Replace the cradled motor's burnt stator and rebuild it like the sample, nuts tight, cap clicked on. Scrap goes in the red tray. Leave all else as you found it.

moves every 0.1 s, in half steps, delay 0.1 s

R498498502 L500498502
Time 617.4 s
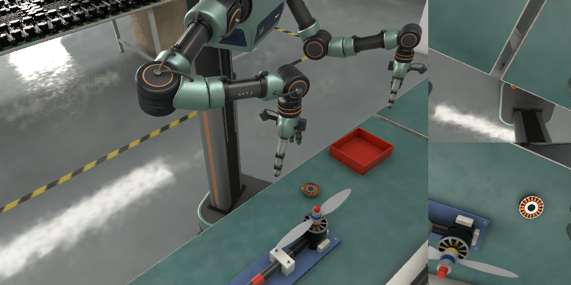C539 R538660428500600500548500588126t500425646i512574647m488574647e461589413 L658684530500600500451500413126t500575645i512426647m488426647e590643567

R498492502e500498500 L500494502
R498480502e500482500 L500480502e500482500
R497464503e500462498 L500464502e500466500
R497450503e506434493 L497452503e502458498
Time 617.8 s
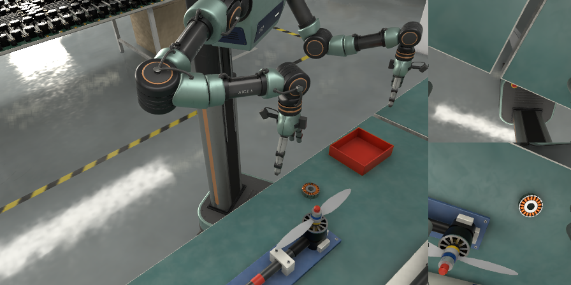C539 R538656428500600500548500588126t500425646i512574647m488574647e461585413 L658680529500600500451500413126t500575645i512426647m488426647e590640567

R495444503e508420490 L497446503e502456498
R495448503e505436495 L500450502e502454498
R498452502e500450498 L500452502e502454498
R498454502e500460500 L500456502e502456500
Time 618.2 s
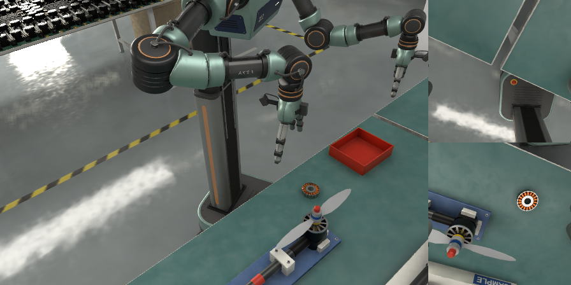C539 R538647428500600500548500588126t500425646i512574647m488574647e462573411 L658671529500600500451500413126t500575645i512426647m488426647e590632567

R496456501e500462502 L498458502e500456500
R495464503e492492510 L499466504e500456502
R495480503e491514512 L499480504e500470502
R498492502
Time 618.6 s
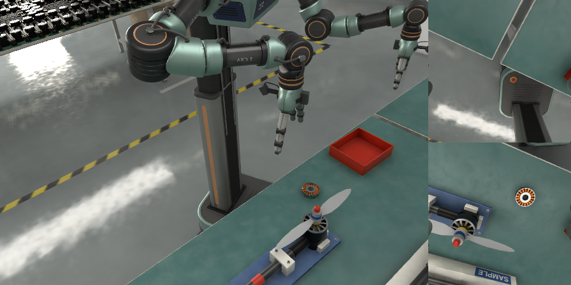C539 R538639428500600501548499588126t500425646i512574647m488574647e461567412 L658663530500600500451500413126t500575645i512426647m488426647e590623567

hold
hold
L500498502
hold
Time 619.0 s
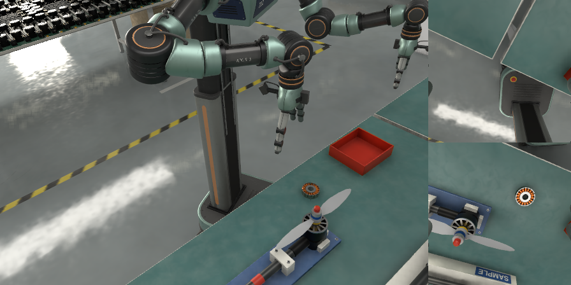C539 R538639428500600501548500587126t500425646i512574647m488574647e461568413 L658663529500600500451500413126t500575645i512426647m488426647e590622567

B500499497
B500497490
B499495480
B499492470
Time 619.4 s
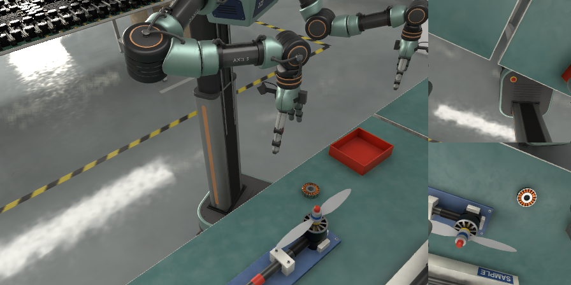C539 R534639427500600500551500586126t500425646i512574647m488574647e456568413 L657663525500600500449500414126t500575645i512426647m488426647e590622564

B499490459
B499488451
B498486445
B498484438
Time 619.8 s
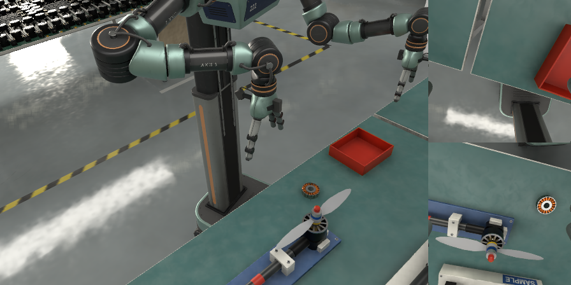C539 R518639421500600500560500580126t500425646i512574647m488574647e442568416 L651663504500600500439500421126t500575645i512426647m488426647e590622554

B498482431
B497481426
B497480421
B497480420
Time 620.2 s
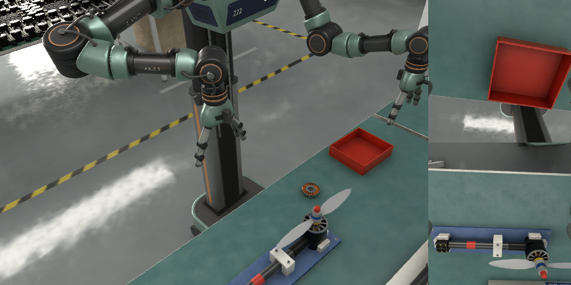C539 R483639416500600501577500563126t500425646i512574647m488574647e406568430 L633663466500600500422500437126t500575645i512426647m488426647e583622526

B497479416
B496479416
B496479418
B497479419
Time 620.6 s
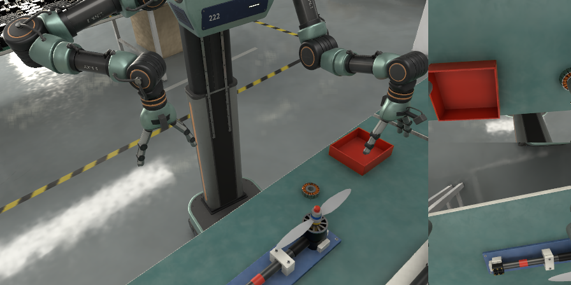C539 R452639418500600501589499545126t500425646i512574647m488574647e383568446 L608663435500600501411500455126t500575645i512426647m488426647e575622508

B497480422
B497482427
B498483433
B498484438
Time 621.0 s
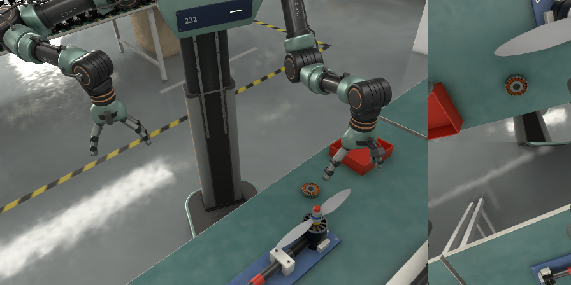C539 R416639430501600500598499522126t500425646i512574647m488574647e354568478 L572663407500600500402500478126t500575645i512426647m488426647e555622483

B498486445
B498488452
B499491462
B500493472
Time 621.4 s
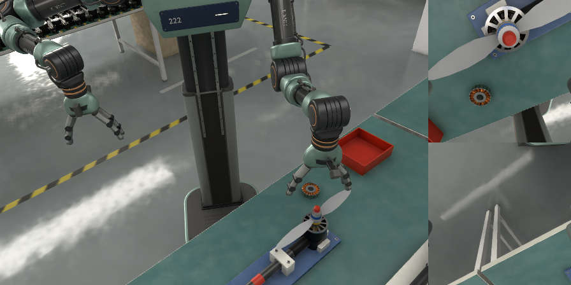C539 R399639439501600500600499509126t500425646i512574647m488574647e345568493 L551663397500600500400501491126t500575645i512426647m488426647e545622475

B500495481
B500498491
hold
hold
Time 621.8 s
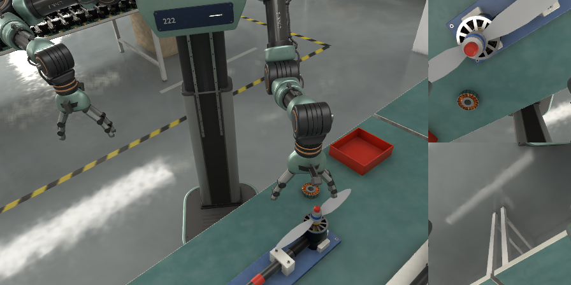C539 R393639443501600500600499504126t500425646i512574647m488574647e341568501 L543663393500600500400500496126t500575645i512426647m488426647e540622471

hold
hold
hold
hold
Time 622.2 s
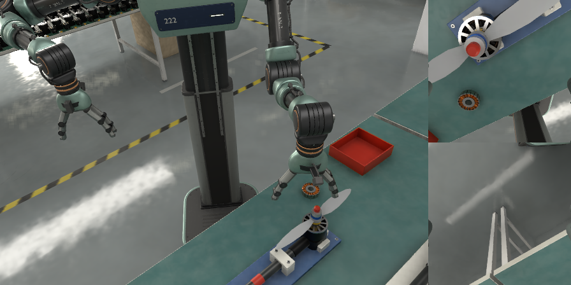C539 R394639443500600500600500504126t500425646i512574647m488574647e341568501 L543663394500600500400500496126t500575645i512426647m488426647e540622471

hold
hold
hold
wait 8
L504494501500528500500
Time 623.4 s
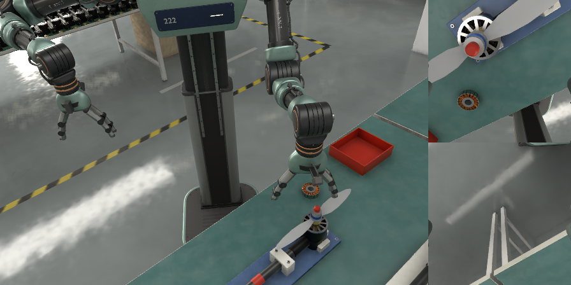C539 R394639443500600500600500504126t500425646i512574647m488574647e341568501 L543663394500600500400500496126t500575645i512426647m488426647e540622471

L508490500500556500500t500496500i500504500m500504500
L513490497500578500500t500488500i500512500m500512500
L515494495500590500500t500488500i500512500m500512500
L517496496500596500500t500490500i500511500m500511500
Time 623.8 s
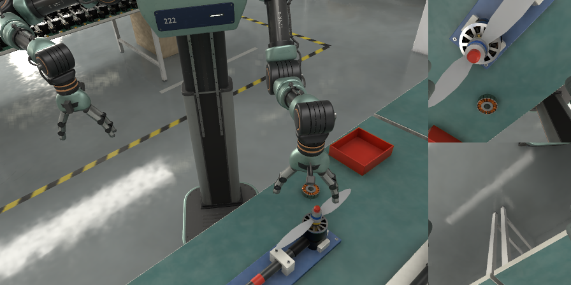C539 R394639443500600500600500504126t500425646i512574647m488574647e341568501 L544662393501600500405500530123t500571646i512431647m488431647e541621470

L517498496500598500500t500493500i500511500m500511500
L517500496500596500500t500494500i500511500m500511500
L518502494500598502500t500494500i500511500m500511500
L515504495500596502500t500494499i500511499m500511499
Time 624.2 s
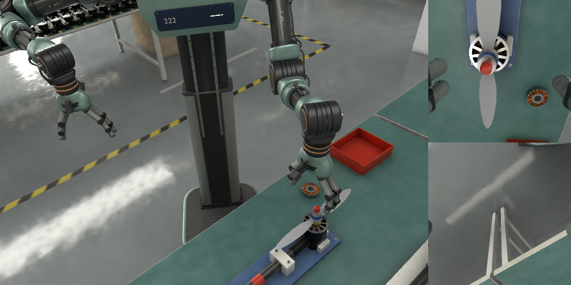C539 R394639443500600500600500504126t500425646i512574647m488574647e341568501 L548662391501600500454500589094t500558646i512447647m488447647e544620469

L515506495500598500500t500493499i500511495m500511495
L513510497500596500500t500492500i500512491m500512491
L511512496500594500500t500492500i500513485m500513485
L508512500500584500500t500491496i500512488m500512488
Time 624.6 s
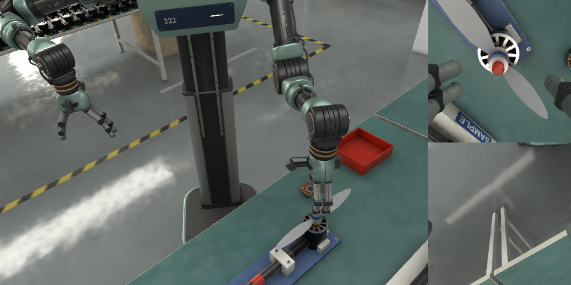C539 R394639443500600500600500504126t500425646i512574647m488574647e341568501 L551663390500600500514500599075t500551645i512459643m488459643e546620468

L506510501500570500500t500491493i500510492m500510492
L503506503500540500500t500491489i500503497m500503497
L502500502500516500500t500488487i500505499m500505499
Lt500489490
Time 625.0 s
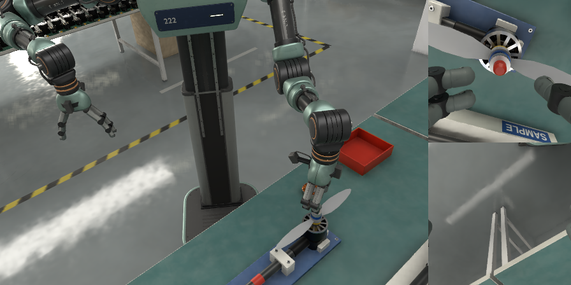C539 R394639443500600500600500504126t500425646i512574647m488574647e341568501 L552666389500600500560500580049t500538637i512472631m488472631e546619468

Lt500491494
Lt500494498
Lt500504504i500502499m500502499
Lt500495499i500508497m500508497
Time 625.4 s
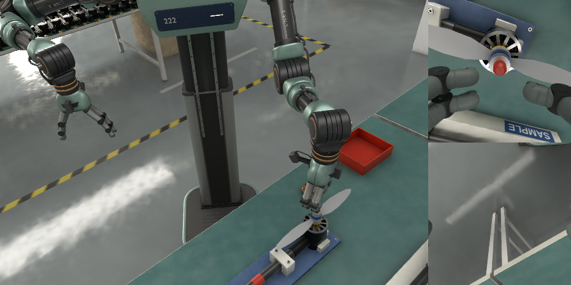C539 R394639443500600500600500504126t500425646i512574647m488574647e341568501 L551666389500600500560500580036t500528629i512475630m488475630e546619468

Lt500498499i500500501m500500501
L503498503t500496498i500499501m500499501
L503498505
hold
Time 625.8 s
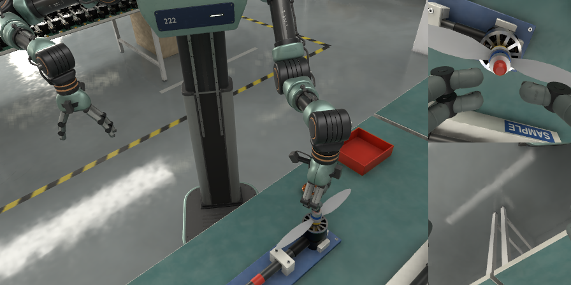C539 R394639443500600500600500504126t500425646i512574647m488574647e341568501 L552666389500600500560500580031t500526629i512478630m488478630e546619468

hold
L502498502
hold
L502498502500510500500
L502500502500530500500
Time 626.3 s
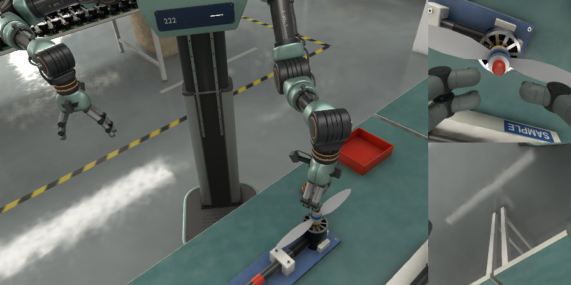C539 R394639443500600500600500504126t500425646i512574647m488574647e341568501 L552665390500600500560500580032t500526629i512476630m488476630e546620468

L502502502500550500500
L502502502500566500500
L502502502500572500500
L502504502500572502500
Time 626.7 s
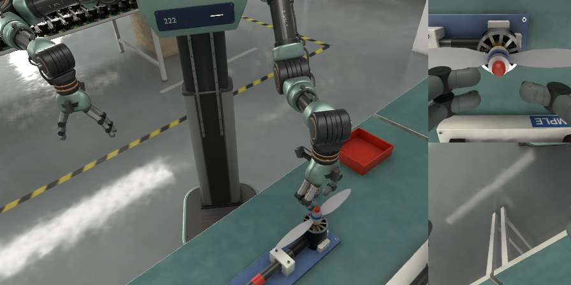C539 R394639443500600500600500504126t500425646i512574647m488574647e341568501 L552666390500600500589499545032t500526629i512476630m488476630e546620468

L502504502500574502500
L503504503500572500500
L502504502500572500500
L502504502500574500500
